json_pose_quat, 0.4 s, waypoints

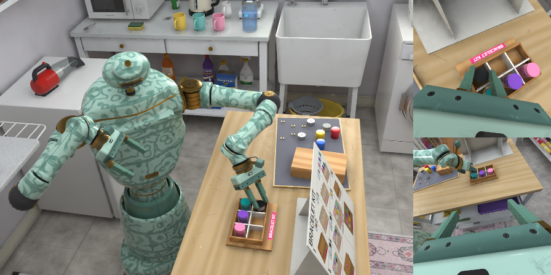R 398 -98 1101, 46 64 -62, 80 -60 -3, 110. L 599 254 917, 61 13 -78, 20 -98 -1, 33. Base. Camera 1511 -267 2013, -74 28 -61, 42 91 -8
{"right": {"position": [0.398, -0.098, 1.101], "rotation": [0.208, -0.808, -0.395, -0.385], "gripper": 0.110}, "left": {"position": [0.599, 0.254, 0.917], "rotation": [0.038, -0.939, -0.093, -0.330], "gripper": 0.033}, "base": [0.000, 0.000, 0.000]}

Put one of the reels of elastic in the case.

{"right": {"position": [0.398, -0.098, 1.102], "rotation": [0.208, -0.808, -0.395, -0.386]}, "left": {"position": [0.599, 0.253, 0.907], "rotation": [0.033, -0.939, -0.087, -0.330], "gripper": 0.000}}
